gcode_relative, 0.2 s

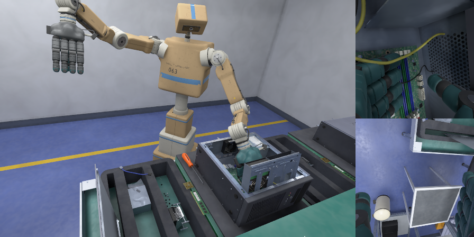R 751 -280 605, 28 9 -96, 61 75 25, 156, tips 0 -96 181, 43 93 184, 14 93 184, -14 93 184, -43 93 184. L 593 635 182, 34 59 -73, 63 44 65, 46, tips 0 37 180, 43 -34 183, 14 -34 183, -14 -34 183, -43 -34 183. Camera 1391 484 885, -82 -30 -49, -38 92 9

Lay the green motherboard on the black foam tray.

T2 G91 G1 X0.7 Y0.9 Z-0.3 A0.2 B-0.4 C0.2 S46.0
